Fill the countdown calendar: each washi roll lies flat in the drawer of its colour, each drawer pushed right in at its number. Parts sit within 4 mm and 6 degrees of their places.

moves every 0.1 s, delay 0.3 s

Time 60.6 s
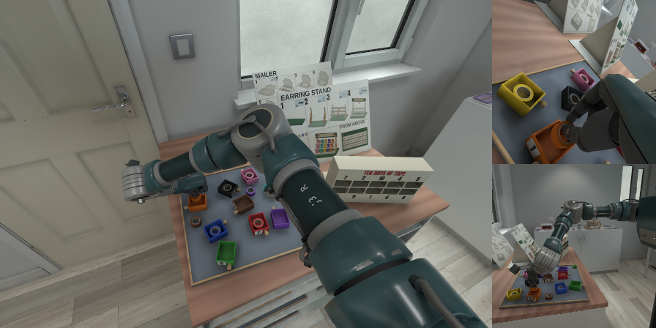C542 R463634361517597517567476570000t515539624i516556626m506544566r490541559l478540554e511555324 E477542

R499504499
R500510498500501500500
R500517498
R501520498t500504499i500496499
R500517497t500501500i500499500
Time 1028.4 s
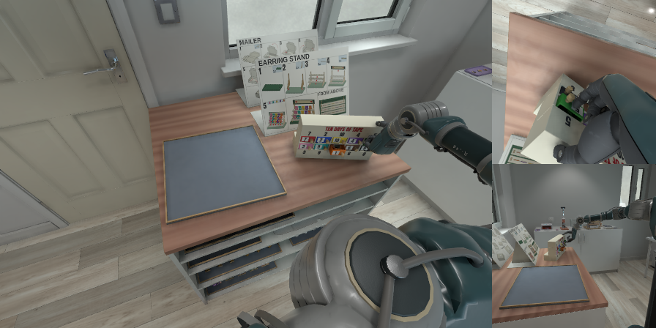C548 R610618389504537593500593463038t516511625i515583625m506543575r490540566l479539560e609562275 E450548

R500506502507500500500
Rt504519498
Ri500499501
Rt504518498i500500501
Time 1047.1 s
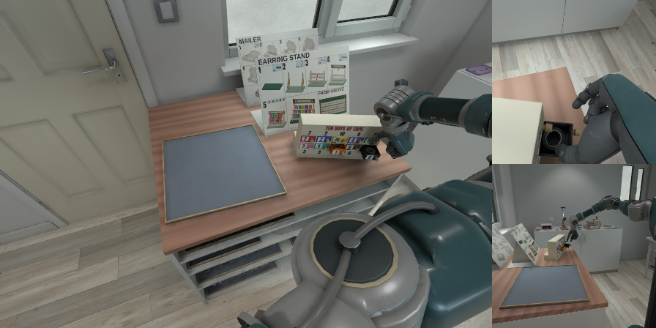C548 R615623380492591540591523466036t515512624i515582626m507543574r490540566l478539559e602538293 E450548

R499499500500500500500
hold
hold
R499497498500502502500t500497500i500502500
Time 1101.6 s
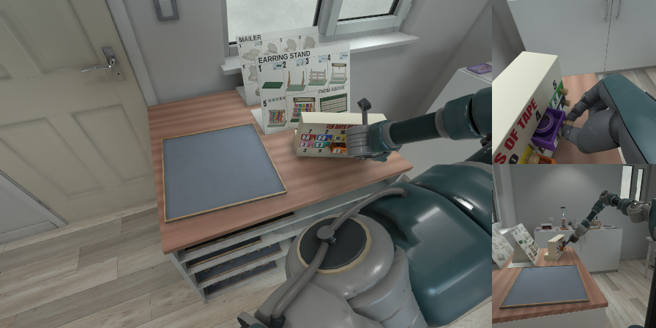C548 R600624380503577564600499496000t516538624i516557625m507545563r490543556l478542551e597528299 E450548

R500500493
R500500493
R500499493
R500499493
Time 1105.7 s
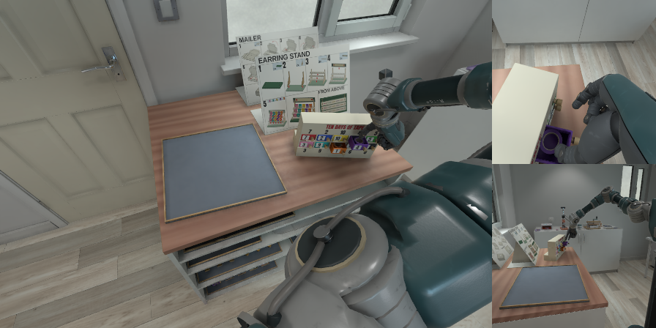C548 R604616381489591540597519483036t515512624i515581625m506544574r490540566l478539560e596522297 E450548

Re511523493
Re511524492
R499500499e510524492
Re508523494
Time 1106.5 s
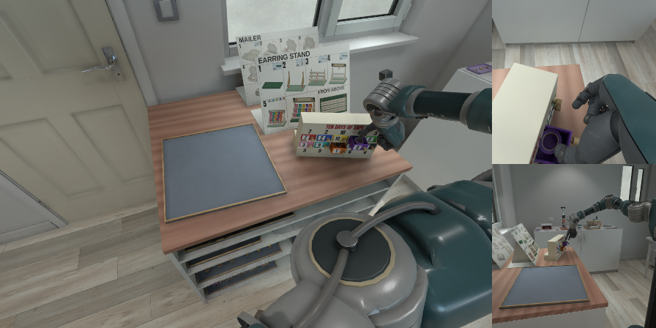C548 R604616381489591540597519483036t515512624i515581625m506544574r490540566l478539560e603536291 E450548

hold
hold
R499501500500504500500
R498502501500508500500
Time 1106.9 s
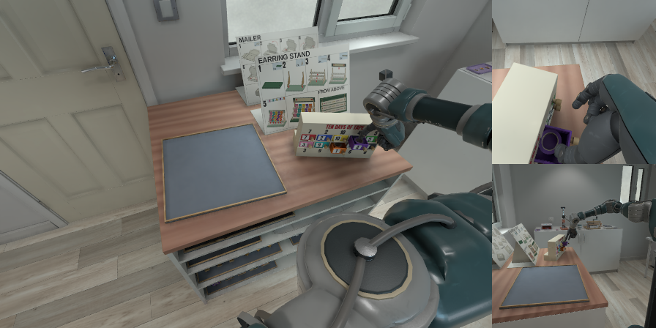C548 R604616381489591540597519483036t515512624i515581625m506544574r490540566l478539560e605545288 E450548

R498506503500509500500
R500508504500509500500
R502510504500506500500
R503511503
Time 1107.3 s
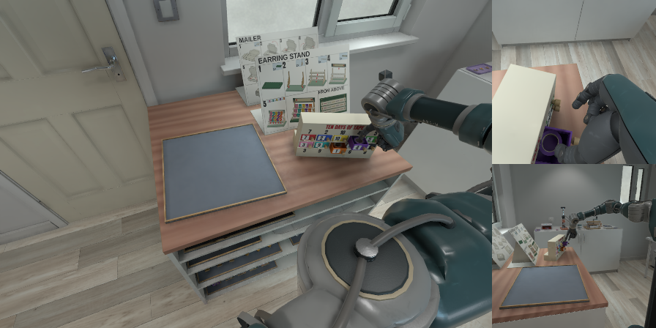C548 R604617382492591541596519478036t515512624i515581625m506544574r490540566l478539560e605545290 E450548

R502511503
R501509502e498505505
R499505502e498505505
R495501501e498504505
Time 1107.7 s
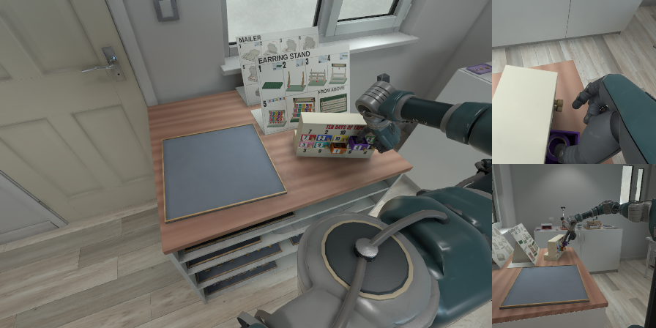C548 R605621383495591541594519470036t515512624i515581625m506544574r490540566l478539560e603546294 E450548

hold
R496498499
R497492497
R495485494
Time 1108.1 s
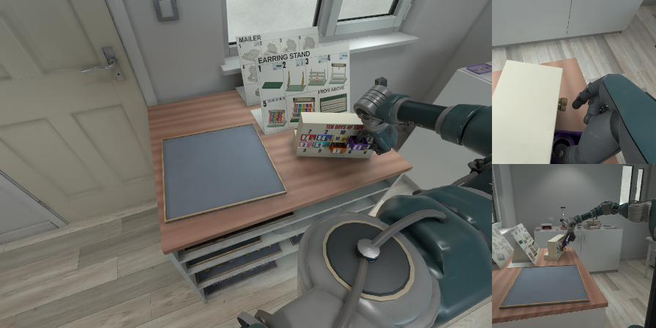C548 R605624385495591541594519470036t515512624i515581625m506544574r490540566l478539560e602547296 E450548

R493479493500502502500
R491476493499505504500
R492478495498506504500
R492483497498505504500e499502503
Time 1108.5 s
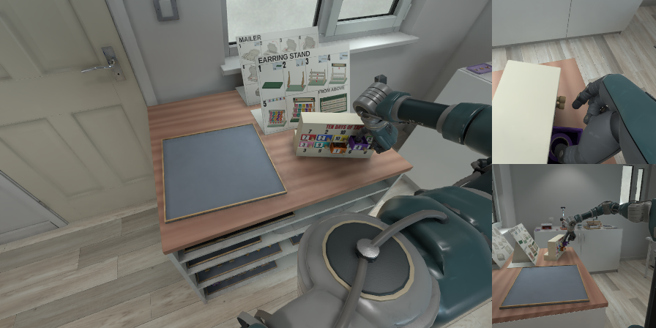C548 R604621384495591541594519470036t515512624i515581625m506544574r490540566l478539560e603547294 E450548

R495490499499503503500e499506504
Re499503503
hold
hold
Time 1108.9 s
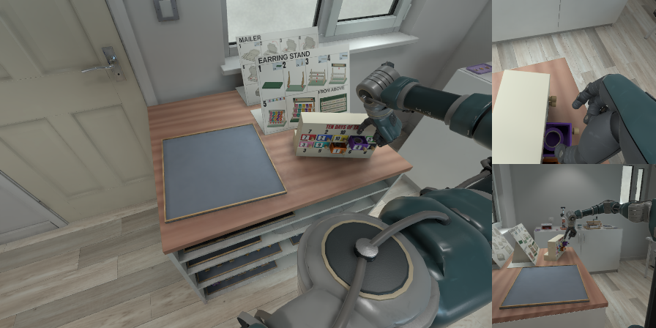C548 R601612382493591540590523463036t515512624i515581625m506544574r490540566l478539560e603546293 E450548

R499498499499503501500t500498500i500503500
R498496499499506502500t500494500i500506500
R498493500499510504500
R498491501499514505500
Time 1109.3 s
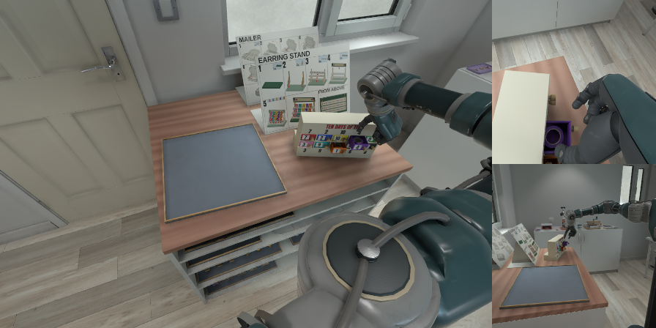C548 R600611382492591540589524462036t515512624i515581625m506544574r490540566l478539560e603546293 E450548

R498490501498516506500
R497489501498517506500
R497489501499517506500e494507513
R497490500500517506500
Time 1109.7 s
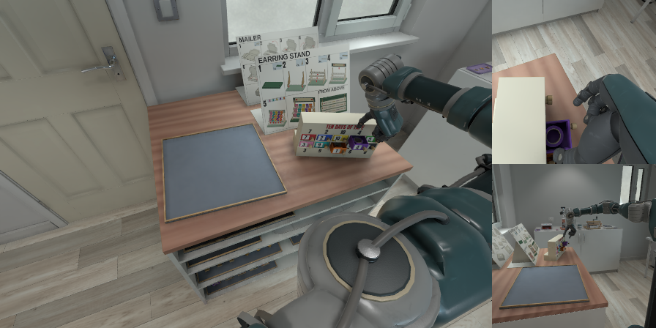C548 R600609382493592539582528450044t515506624i515587625m506544574r490540566l478539560e602546296 E450548

R496491501500517507500
R496492501500517507500
R495496502501516506500
R495500502502516506500
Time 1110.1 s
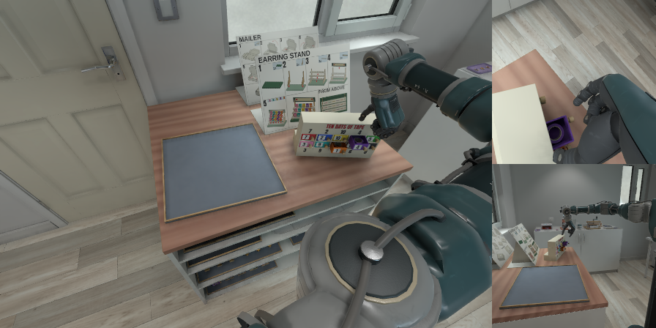C548 R599604382495592539564533431045t515506624i515587625m506544574r490540566l478539560e600548300 E450548

R495504502502517506500
R496506502502517506500
R496508501503517506500
R497509500503517506500e499507503
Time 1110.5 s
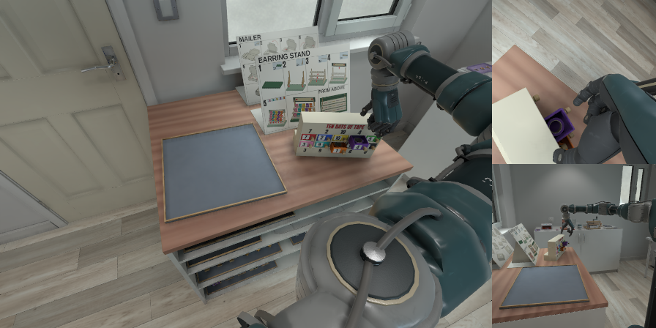C548 R598602384496591542542539418045t515506624i515587625m506544574r490540566l478539560e599549303 E450548

R498509499503516506500e500508501
R497508500503515505500e500507501
R498506499503512504500
R498504499502508502500
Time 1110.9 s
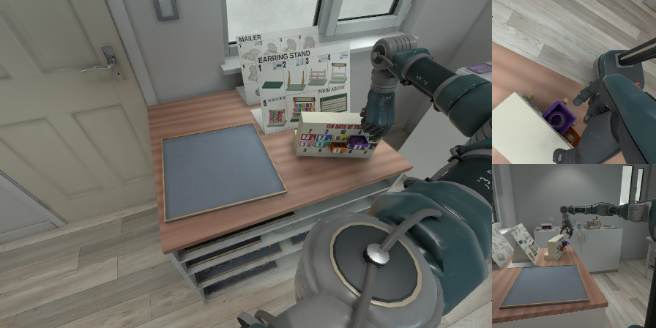C548 R597606385499589546517545412045t515506624i515587625m506544574r490540566l478539560e598551304 E450548

hold
hold
hold
hold
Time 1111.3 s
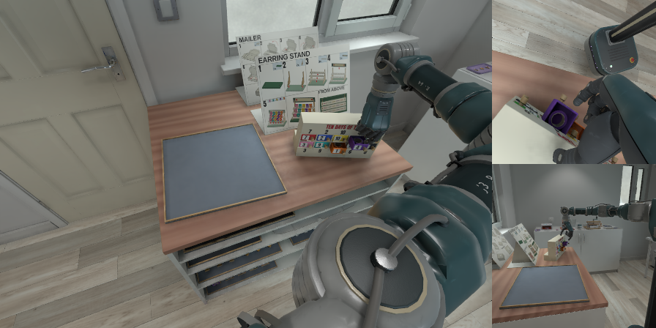C548 R596609385502587549499549413045t515506624i515587625m506544574r490540566l478539560e599553303 E450548

R500503499502500500500
R500508499504500500500
R500511498507500500500
R499512497509500500500
R499513496510500500500
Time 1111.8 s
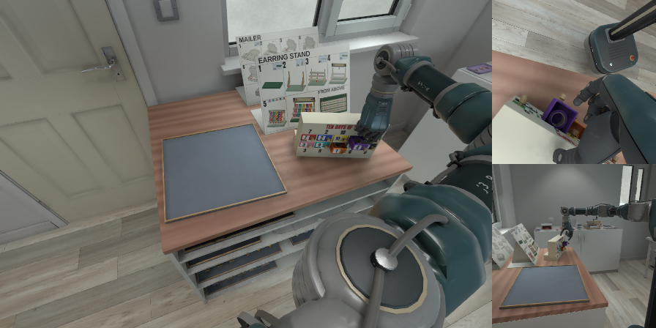C548 R596610385503587550498550413045t515506624i515587625m506544574r490540566l478539560e599553302 E450548

R499515497509500500500t500504501
R500515498507500499500t500506501
R500514500506500499500t500510501
R500509502504500500500t501514501
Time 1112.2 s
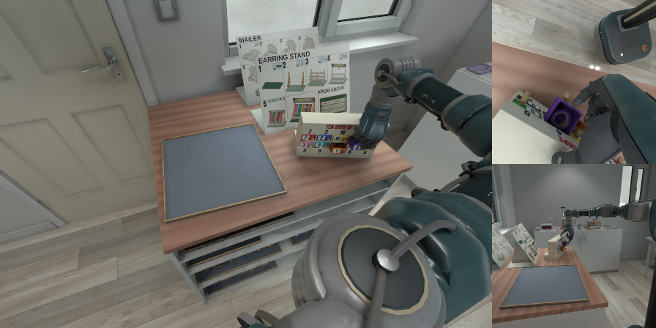C548 R596614385503579561498561421050t515501624i515587625m506544574r490540566l478539560e603555296 E450548

R500504503503500500500t501518501
R499501503502500500500t501519501
R499501503501500500500t502520500
R499501503501501500500t502520500
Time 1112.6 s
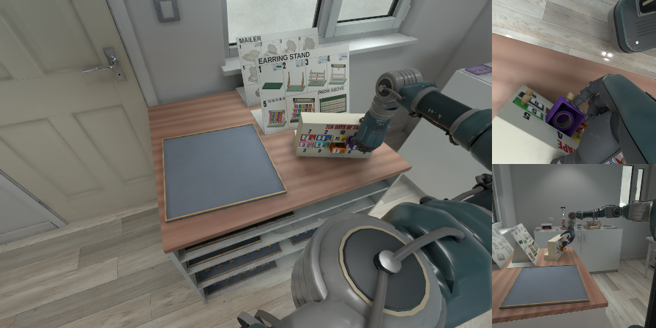C548 R597616386503571570499570429055t514495623i515587625m506544574r490540566l478539560e605556291 E450548

R499501502501501500500t502520500
R499502501501500500500t502519500i500494501
R499502501t502519500i500493501e499504503
Rt502519500i500491501e499505502
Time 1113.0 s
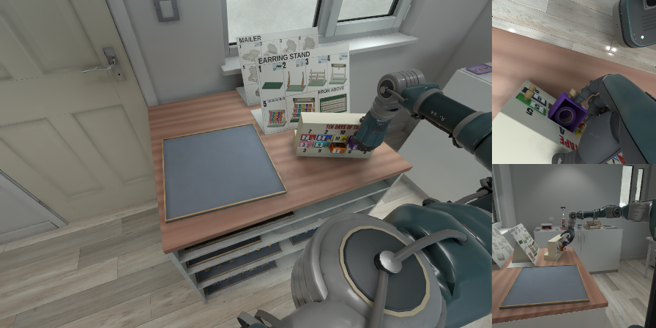C548 R597615386503568574498574432052t514501624i515592625m506544574r490540566l478539560e606556289 E450548

Rt502520500i500490501
Ri500489501
Rt502520500i501489501
Ri501489501
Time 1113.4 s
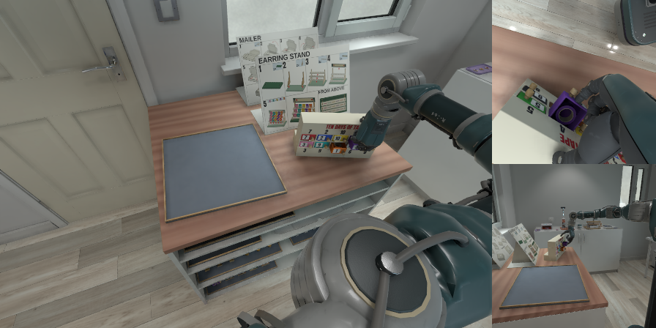C548 R597615387503567575498575433050t515503624i515593625m506544574r490540566l478539560e606557288 E450548

Rt502521499i501489500
hold
Rt502521499i501490500
Rt502522499
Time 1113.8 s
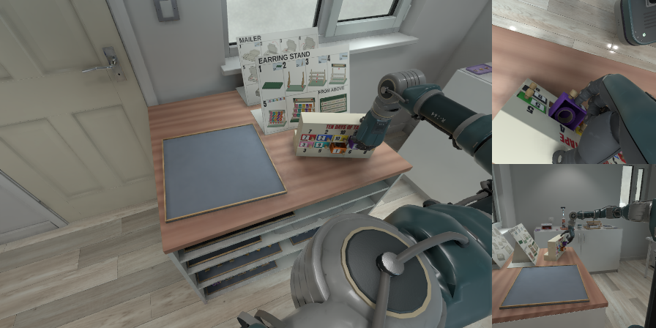C548 R597615387503567575498575434048t515504624i514590625m506544574r490540566l478539560e606557288 E450548

hold
R499504501502501500500
R499505501503501500500t502523499
R500505501504500500500
R500505501503500499500t502523498i501492501
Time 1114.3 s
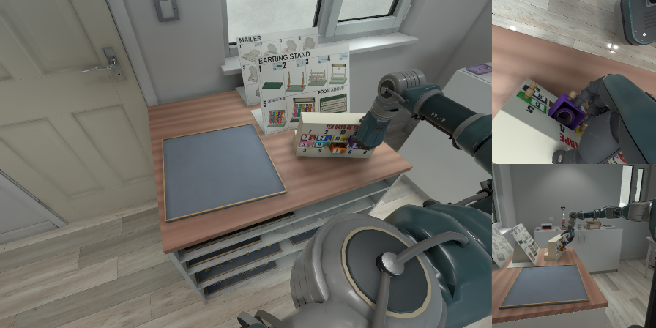C548 R597615387503566575498575434047t515504624i515587625m506544574r490540566l478539560e606557288 E450548

Rt503523498
R499504501500500500500
Ri501493500
hold
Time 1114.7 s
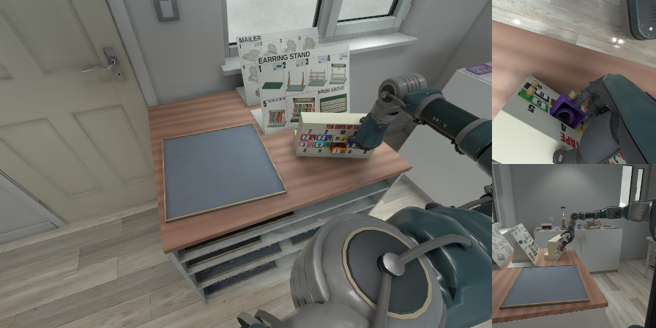C548 R597615387503562578498579438045t514505624i515587625m506544574r490540566l478539560e607558286 E450548

hold
R500502500495500500500
R500499499489500500500t502521498i500495500
R500493501483500500500t502519499i500497501
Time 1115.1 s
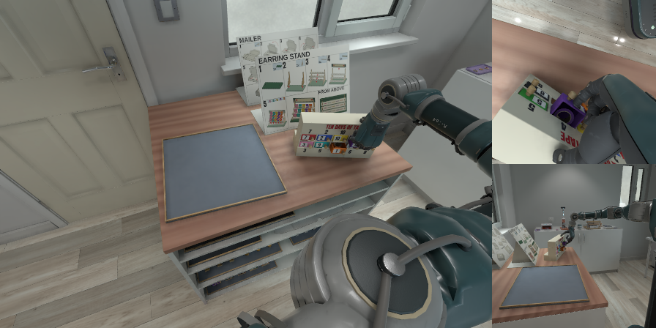C548 R597615388503561579498579439045t515506624i516587626m506544574r490540566l478539560e607558286 E450548

R500487502480501500500i500499500
R499486502481501501500t503515499i500504500
R499487501484500501500t503510499i499506499
R499491499489500500500t503503500
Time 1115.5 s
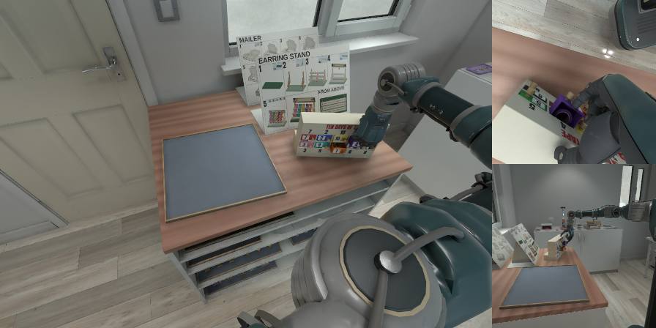C548 R597613387503573568498568427038t515511624i516583626m506544574r490540566l478539560e605556291 E450548

R498495499t501495501
Rt498485501i500501500
R499499499t497485500
Rt497489500
